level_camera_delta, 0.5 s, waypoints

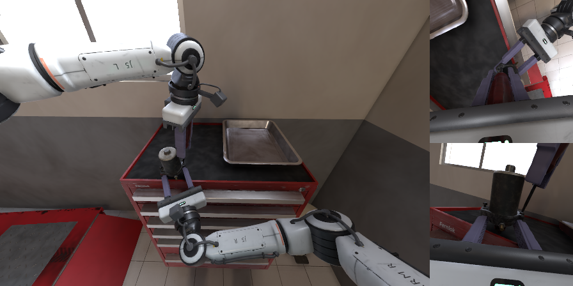R -148 355 377, -39 -17 91, 92 -11 37, 55. L -96 264 360, -15 98 14, -25 10 -96, 32. Camera 389, 0 56 83, 100 0 0

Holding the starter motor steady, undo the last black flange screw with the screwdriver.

R500478501507502496490 L500526502499495501470
